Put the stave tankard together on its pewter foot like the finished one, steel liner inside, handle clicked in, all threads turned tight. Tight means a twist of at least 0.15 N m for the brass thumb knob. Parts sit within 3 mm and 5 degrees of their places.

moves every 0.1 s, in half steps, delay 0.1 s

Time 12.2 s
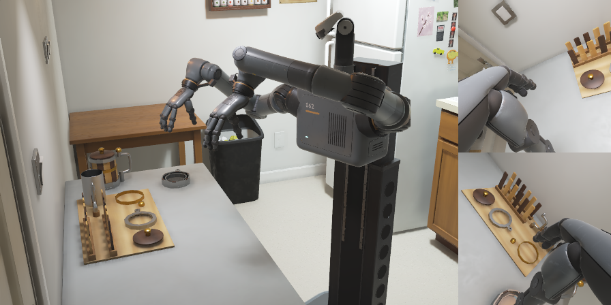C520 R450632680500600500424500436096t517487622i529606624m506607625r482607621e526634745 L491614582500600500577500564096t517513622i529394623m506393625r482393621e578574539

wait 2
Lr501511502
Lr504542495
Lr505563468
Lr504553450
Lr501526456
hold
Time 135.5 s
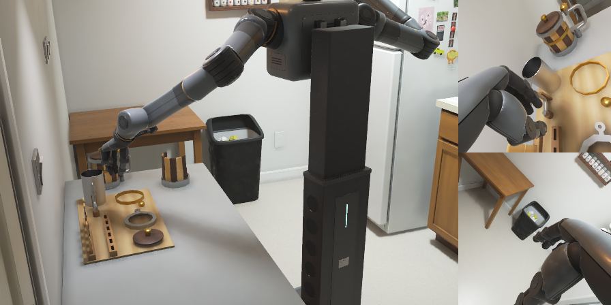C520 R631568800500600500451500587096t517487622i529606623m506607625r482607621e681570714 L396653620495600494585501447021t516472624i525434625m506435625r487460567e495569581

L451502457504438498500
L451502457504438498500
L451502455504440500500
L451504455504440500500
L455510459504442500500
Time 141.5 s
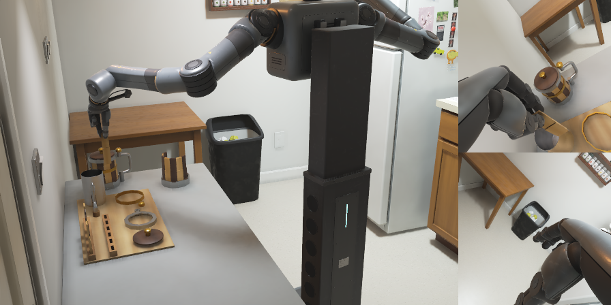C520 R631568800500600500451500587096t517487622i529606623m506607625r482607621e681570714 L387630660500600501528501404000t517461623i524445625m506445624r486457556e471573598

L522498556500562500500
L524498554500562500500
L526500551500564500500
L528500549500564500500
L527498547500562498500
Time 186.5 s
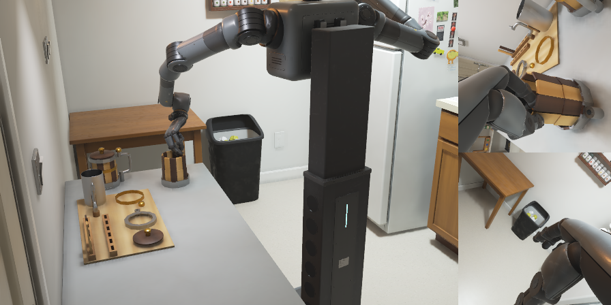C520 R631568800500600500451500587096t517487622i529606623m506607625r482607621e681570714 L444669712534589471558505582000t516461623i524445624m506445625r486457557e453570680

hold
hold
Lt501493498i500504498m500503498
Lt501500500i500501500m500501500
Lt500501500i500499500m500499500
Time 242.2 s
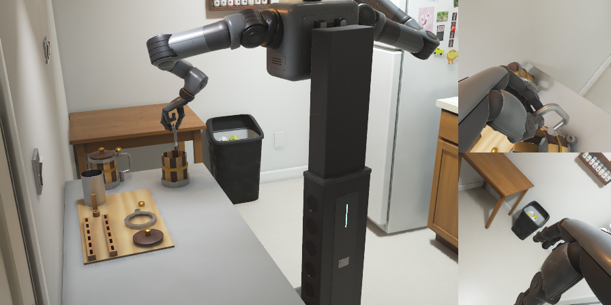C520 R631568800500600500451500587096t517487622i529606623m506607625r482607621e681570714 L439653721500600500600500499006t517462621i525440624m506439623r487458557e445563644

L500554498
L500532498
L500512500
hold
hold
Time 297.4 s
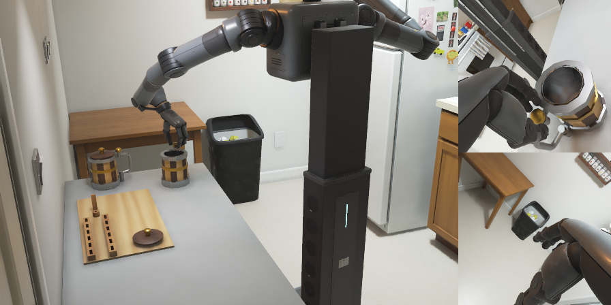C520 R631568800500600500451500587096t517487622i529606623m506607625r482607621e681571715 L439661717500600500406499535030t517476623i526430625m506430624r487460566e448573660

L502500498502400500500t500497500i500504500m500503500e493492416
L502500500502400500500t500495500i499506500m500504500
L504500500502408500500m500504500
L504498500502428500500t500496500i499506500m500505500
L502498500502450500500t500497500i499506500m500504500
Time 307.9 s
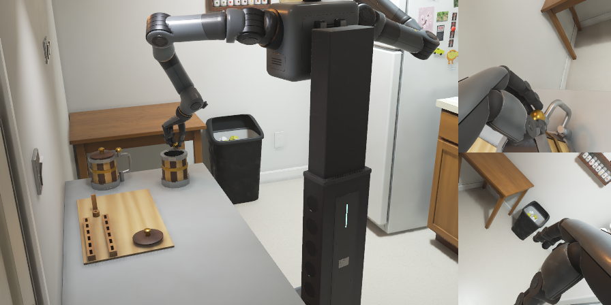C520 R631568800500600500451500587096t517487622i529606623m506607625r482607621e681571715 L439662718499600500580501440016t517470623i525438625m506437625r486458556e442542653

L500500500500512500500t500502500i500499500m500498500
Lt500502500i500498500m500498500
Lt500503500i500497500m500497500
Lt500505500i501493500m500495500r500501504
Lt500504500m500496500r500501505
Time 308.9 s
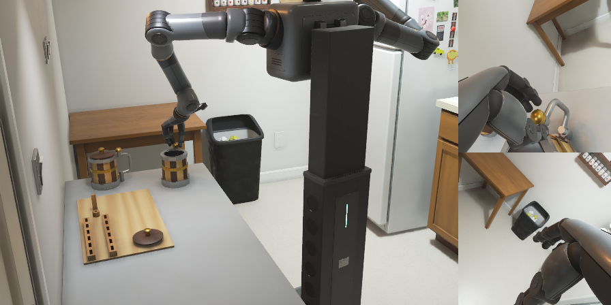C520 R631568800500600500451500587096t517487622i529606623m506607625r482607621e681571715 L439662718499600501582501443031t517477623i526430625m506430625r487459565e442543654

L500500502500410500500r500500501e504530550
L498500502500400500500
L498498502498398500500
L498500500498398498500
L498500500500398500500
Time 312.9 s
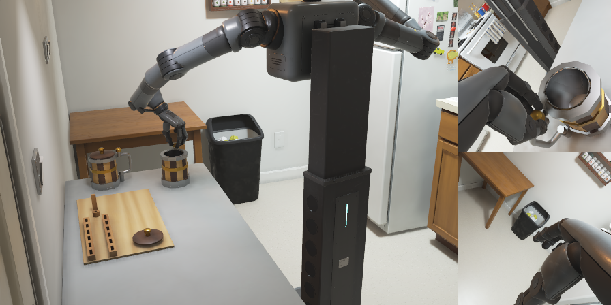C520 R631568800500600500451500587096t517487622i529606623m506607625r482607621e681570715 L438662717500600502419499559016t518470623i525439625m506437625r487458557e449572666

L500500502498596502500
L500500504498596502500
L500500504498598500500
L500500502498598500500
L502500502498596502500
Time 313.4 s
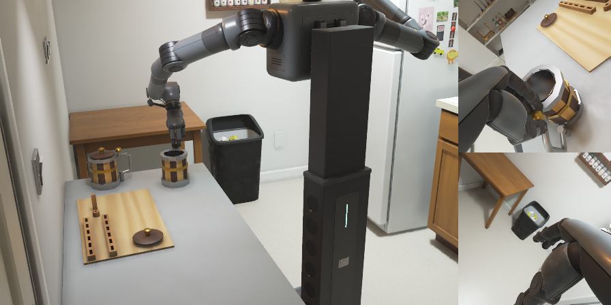C520 R631568800500600500451500587096t517487622i529606623m506607625r482607621e681570715 L438662718500600501497499600016t518470623i525439625m506437625r486458557e448566673

L502500502498596502500
L502500502498596500500
L502500500500596500500
L502500500500594500500e486458481
L502500500498594500500
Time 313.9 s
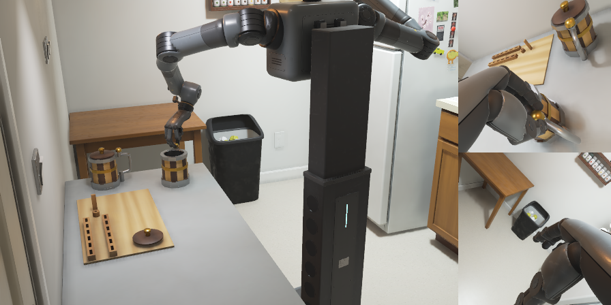C520 R631568800500600500451500587096t517487622i529606623m506607625r482607621e681571715 L439662719500600501577500564016t518470623i525439625m506437625r486458557e445557670

L502500500498594500500
L502500498500594500500
L502500498500594500500
L502500498500592500500
L500500498500590500500t499488496
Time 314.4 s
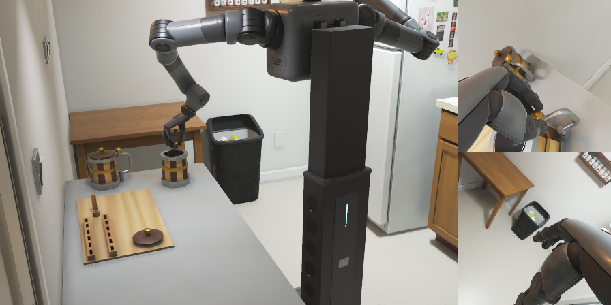C520 R631568800500600500451500587096t517487622i529606623m506607625r482607621e681571715 L439662719500600500599500488015t518470623i525439625m506437625r486458557e442547660

L500500496500584502500t499492498i500505499m500504499
L500500496500566502500t500498500i500501500m500501500
L498500496500544500500t500501500i500499500m500499500
L498500496500520498500t500501500i500499500m500499500
Lt500502500i500498500m500498500
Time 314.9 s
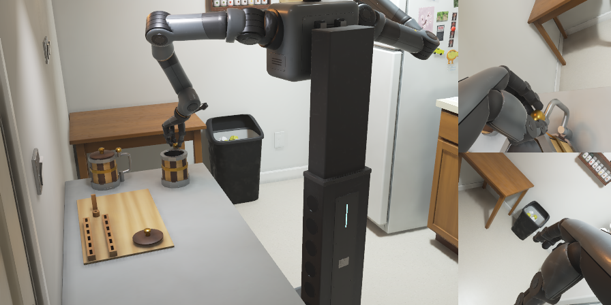C520 R631568800500600500451500587096t517487622i529606623m506607625r482607621e681571715 L439662718499600500574501433019t518471624i525437626m506435625r486458557e442542652

L498500500502500500500t500503500m500498500
L498500500t500506500i501492499m500494499r500501502
Lt499505500i501492499m500496500r500501505
Lt499502500i501495499m500497500r500502507
Lr500502506
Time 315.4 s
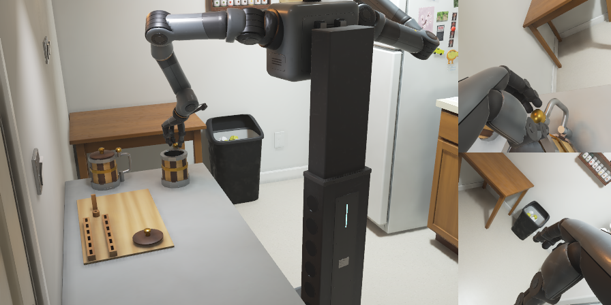C520 R631568800500600500451500587096t517487622i529606623m506607625r482607621e681571715 L439662718499600501574501433030t517477624i526430625m506430625r487459560e442542652

L500500500500486500500r500501505
L500498500500466500500e500506520
L500498502500440500500
L498498502500418500500r500500501
L498500502498404500500
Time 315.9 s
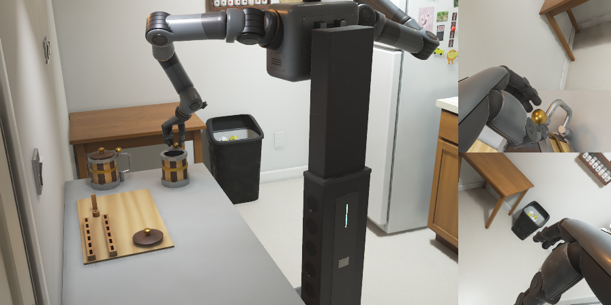C520 R631568800500600500451500587096t517487622i529606623m506607625r482607621e681571715 L439661718499600501595501470030t517476624i526429624m506430625r487460566e442545657

L498502500498398500500
L498500500500398500500
L498500500500398500500
L498500500500398500500
L500500498500398498500
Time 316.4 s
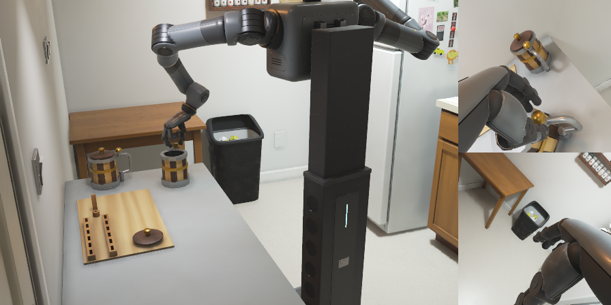C520 R631568800500600500451500587096t517487622i529606623m506607625r482607621e681571715 L439661718499600501584500554030t517476624i526429624m506430625r487460566e445557669

L500500498500398498500
L498500498500400500500
L498500498500400500500
L498500498500400500500
L500502498502400500500
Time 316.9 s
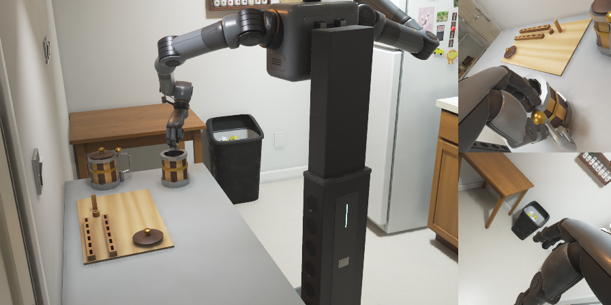C520 R631568800500600500451500587096t517487622i529606623m506607625r482607621e681571715 L438661718500600500493500600030t517476624i526429624m506430625r487460566e448566673

L500502498502400500500
L500500496500398500500
L500500496500398500500
L500500496502400500500
L500500498502400500500
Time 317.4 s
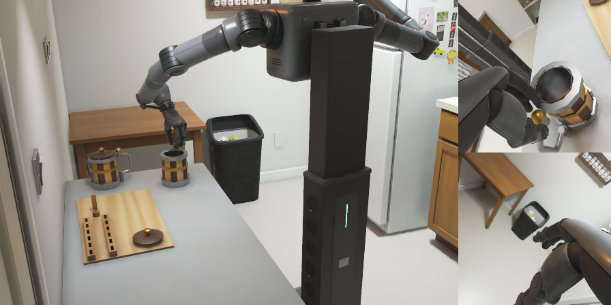C520 R631568800500600500451500587096t517487622i529606623m506607625r482607621e681571715 L439661717500600500413500550030t517476624i526429624m506430625r487460566e449572665

L502500498502400500500
L502500498502400500500t500499500m500502500e493494416
L502500498502400502500t500495500i500504500m500506500
L502500500502402502500
L504500500502418500500t500495500i500504500m500506500
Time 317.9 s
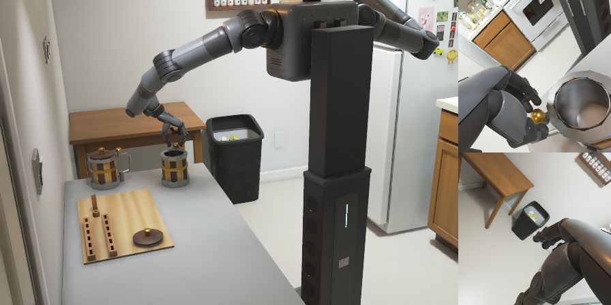C520 R631568800500600500451500587096t517487622i529606623m506607625r482607621e681571715 L438662717499600500406499466025t517474624i526431624m506433625r487460566e447571643

L504500500502442500500t500496500i500504500m500501499
L502502500502466500500t500496500i500504500
Lt500498500i500504500
Lt500501500i500505500
Lt500496499i500501500m500503500
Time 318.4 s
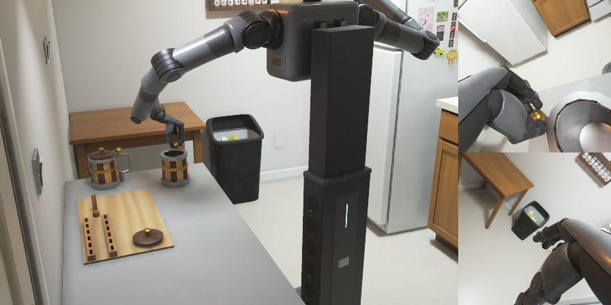C520 R631568800500600500451500587096t517487622i529606623m506607625r482607621e681571715 L439662717500600501426500433019t517471624i525436625m506435624r487460566e448570636

Lt501490497i500503499m500505499r500499498
L500500500500514502500t501492498i500501499m500503499r500500497
L500500500500530502500t501492498i500502499
L500502500500554500500t501492498i500503499m500503499r500500497
L500500500498576500500t500491498i500504499m500504499r500500497
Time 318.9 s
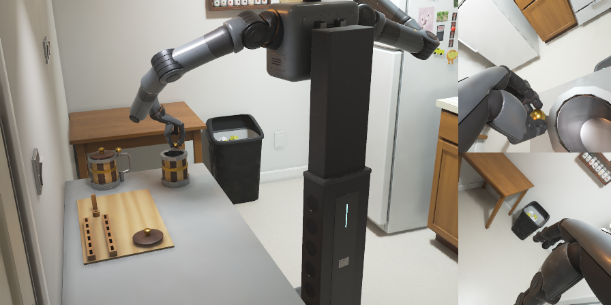C520 R631568800500600500451500587096t517487622i529606623m506607625r482607621e681571715 L439662717499600501412500452017t517469623i525436624m506435624r487460563e448571641

L500500500498588500500
L500500500498592500500t500490497i500504499m500505498r500500497
L500500500498594500500t501488497i500505499
L500500500498596500500t501487496r500499497
L500500502498596502500m500505498
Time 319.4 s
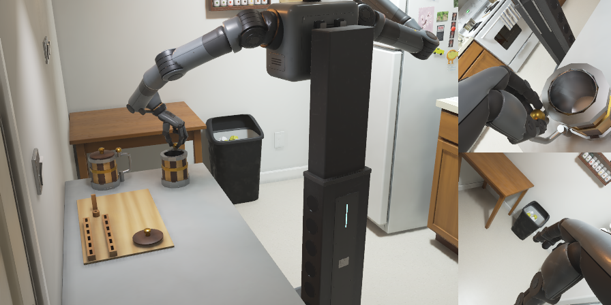C520 R631568800500600500451500587096t517487622i529606623m506607625r482607621e681571715 L438662717500600501407500536016t517469624i525437624m506436624r487460559e448573662

L502500502500594502500i500505498r500499498
L502500500498594500500r500499499
L502500500498594500500
L502500500498594500500
L502500500498596502500r500499499
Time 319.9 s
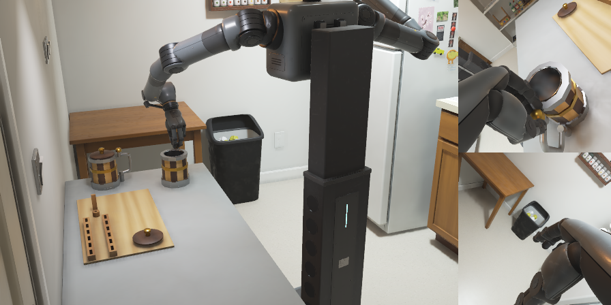C520 R631568800500600500451500587096t517487622i529606623m506607625r482607621e681571715 L438662718500600501469499595016t517469623i525437624m506436624r487458557e449568672

L502500500500596502500
L502498500500594500500
L500500500498594500500
L500500500498594500500
L502498498500592500500
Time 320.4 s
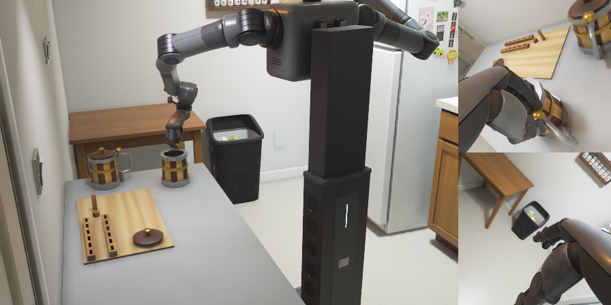C520 R631568800500600500451500587096t517487622i529606623m506607625r482607621e681571715 L439662719500600500557500582016t517469623i525437624m506436624r486457556e446560672

L500500498500588500500t500489497i500504499
L500500498500574500500t499495499i500502500m500502500
L500498498500554500500t499500500i500499500m500499500
L500500498500530500500t499501500
L500500498500510500500t499501500i500498500m500498500
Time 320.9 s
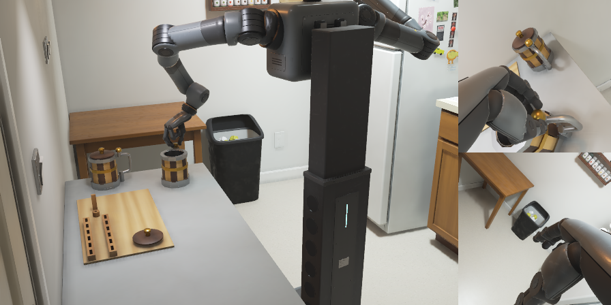C520 R631568800500600500451500587096t517487622i529606623m506607625r482607621e681571715 L439662718500600500593500536019t518470624i525436624m506435624r486457556e444553667

Lt499502500i500498500m500497500
Lt500503500i500496500m500496500
Lt499505499m500496500r500502504
Li500497500r500501505
Lt500503500i500498500r500501505
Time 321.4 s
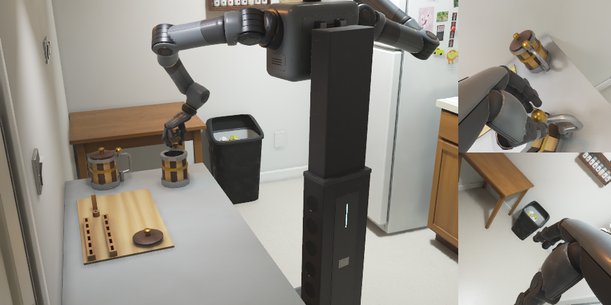C520 R631568800500600500451500587096t517487622i529606623m506607625r482607621e681571715 L439662718500600500594500535029t517476623i525431624m506430624r487459560e444553666

L500500502500494500500r500501506
L500500502500476500500r500501505
L498500500500454500500r500501504
L498500500502428500500r500500502
L498498500502408500500
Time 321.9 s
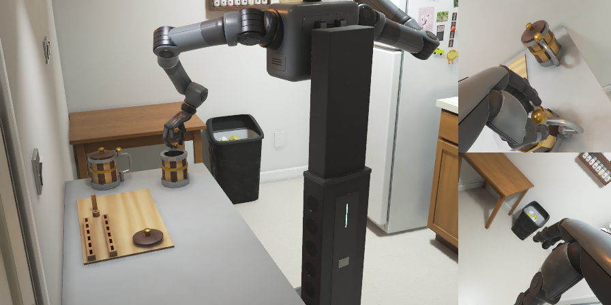C520 R631568800500600500451500587096t517487622i529606623m506607625r482607621e681571715 L439662718500600501576500565030t517477624i526431624m506430624r487460566e445557669

L498500498500398500500
L498500498500396500500
L500500498500398500500
L500500498500398498500t500496500i500503500m500504500
L500502498502400498500t500494500i500504500m500505500
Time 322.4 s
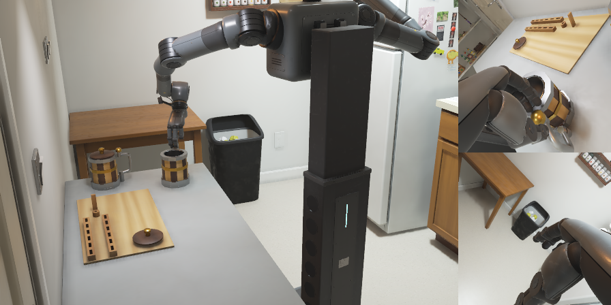C520 R631568800500600500451500587096t517487622i529606623m506607625r482607621e681571715 L439662718500600500478500598027t517475624i525432624m506432625r487460566e449567673

L500502498502408500500m500505500
L500502498500428500500t500495500i500504500m500505500
L500502498500452500500t500496500i500504500m500505500
L500500498500478500500t500501500m500501500
Li500504501m500499500
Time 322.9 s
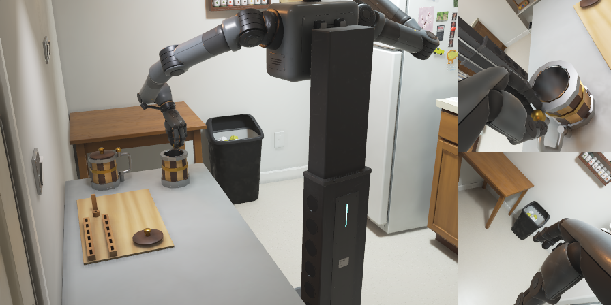C520 R631568800500600500451500587096t517487622i529606623m506607625r482607621e681571715 L439662717500600500435500576019t517472624i525437624m506436625r487460566e449571670

Lt500497499i500499500m500502499
Lt501491498i500501499m500505498
Lt501487497i500504498m500507498r500500497
L500500500500508500500t502483496i499507498m500509497
L500500500500518500500t502482495i499508498r500500497
L500500500500526502500t502479493i499509497m500511495r500500497
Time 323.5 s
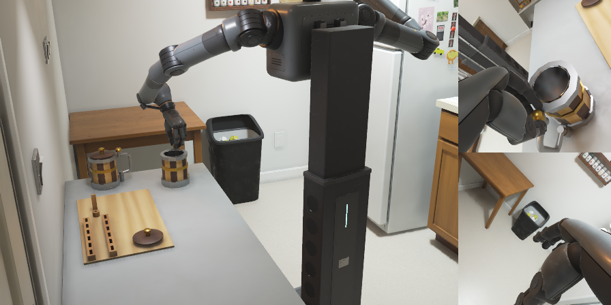C520 R631568800500600500451500587096t517487622i529606623m506607625r482607621e681571715 L438662718500600500438500579016t517470624i525438624m506437625r487460564e449571670

L500500500500532502500t502476491i499511496m500513494r500500497
L500500500500534500500t502475491
L500500500500536500500r500500497
L500500500500536500500t501476491
L500500500500536500500r500499497
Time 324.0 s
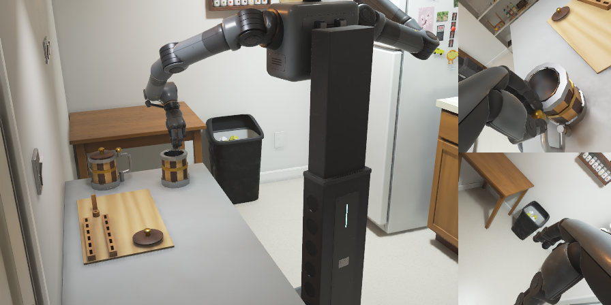C520 R631568800500600500451500587096t517487622i529606623m506607625r482607621e681571715 L438662718499600501465499594014t518469624i525438624m506437624r487460560e449568672

L500500500498536500500t501475490i499511496m500513494
L500500500498536500500t501472488i499513495m500515493
L500500500500538500500t502469486i499515494m500517492r500499499
L500500500500538500500t502467485i499517494m500518492
L498500500500536500500m500518491r500499499
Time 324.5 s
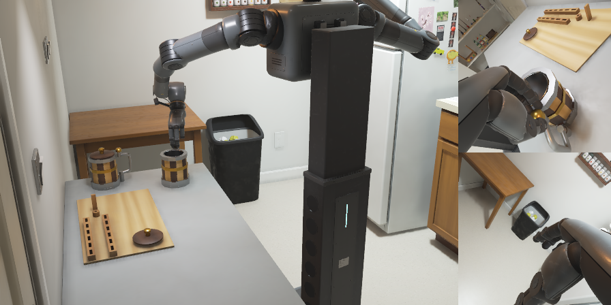C520 R631568800500600500451500587096t517487622i529606623m506607625r482607621e681571715 L439662718499600501500499600014t519468623i525438624m506437625r487458557e448566673

L498500500500536500500t501468485
L498500500500536500500
L498500500498534500500
L498500500498524502500
L498500500500516502500
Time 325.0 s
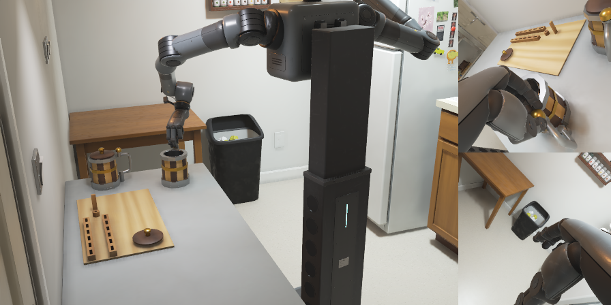C520 R631568800500600500451500587096t517487622i529606623m506607625r482607621e681571715 L439662718499600500533500595013t519467623i525437625m506437625r486458556e447563673

L498500500500496500500
Lt499469486
hold
hold
hold
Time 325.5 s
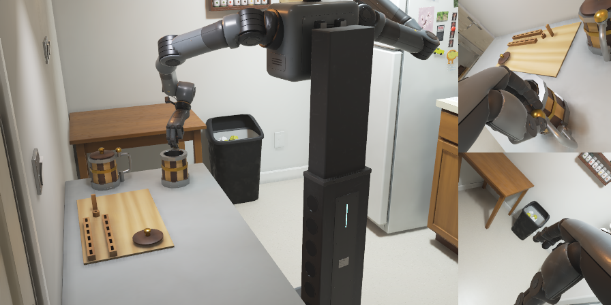C520 R631568800500600500451500587096t517487622i529606623m506607625r482607621e681571715 L439662718499600500531500595013t519467623i525438625m506437625r486458556e447563673

L500500500500508500500
L500500500500514498500
L500500500500516498500
L500500500500516500500t498469486
L500500500500512500500
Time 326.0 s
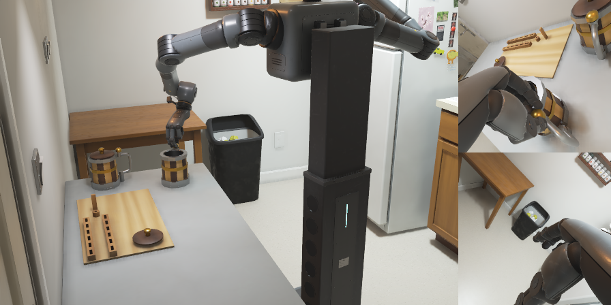C520 R631568800500600500451500587096t517487622i529606623m506607625r482607621e681571715 L439662718500600500542500591013t519467623i525437625m506437625r486458556e447562672

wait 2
Lt498484494i499509497m500510496
Lt501500500i500501500m500501500
Lt500501500i500499500m500499500
Lt499501500i500498500m500498500
Lt499501500i500498500m500497500
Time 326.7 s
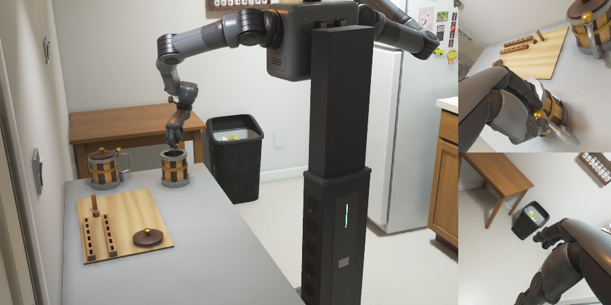C520 R631568800500600500451500587096t517487622i529606623m506607625r482607621e681571715 L439662718500600500543500591018t520470623i525435625m506435625r486458556e447562672

Lt499502500i500498500m500497500
Lt498509500i501493500m500492500r500501504
Lt498510500i501493500m500491499r500502506
Lt498507500m500494499r500502508
Lm500498500
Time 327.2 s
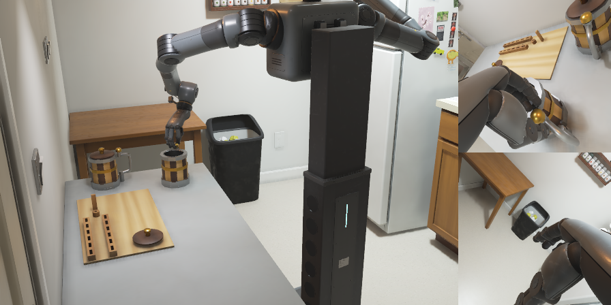C520 R631568800500600500451500587096t517487622i529606623m506607625r482607621e681571715 L439662718500600500543500590035t518479623i526428625m506426624r487460562e447562672

Lm500501500r500500504
hold
Lr500500502
hold
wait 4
L500488500
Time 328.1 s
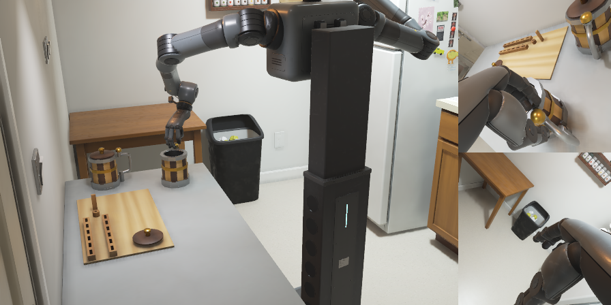C520 R631568800500600500451500587096t517487622i529606623m506607625r482607621e681571715 L439662718500600500543500590036t517479623i526427625m506427624r487460567e447562672

L500470500
L498460484500496500500
L495462454500490500500
L493476422500486500500
L493496398500482500500
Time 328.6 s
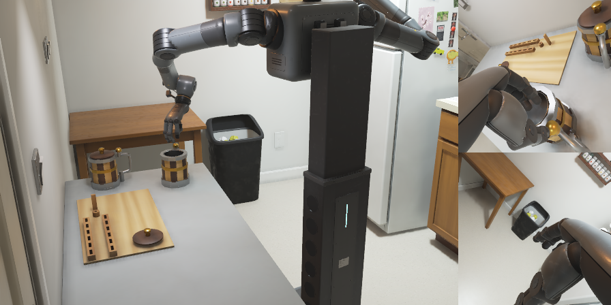C520 R631568800500600500451500587096t517487622i529606623m506607625r482607621e681571715 L438653709500600500537500593036t517479623i526427625m506427624r487460567e443555663

L491510386500478500500
L491518382500476500500
L491520384498478498500
L491520384498478498500
L491520384500480500500
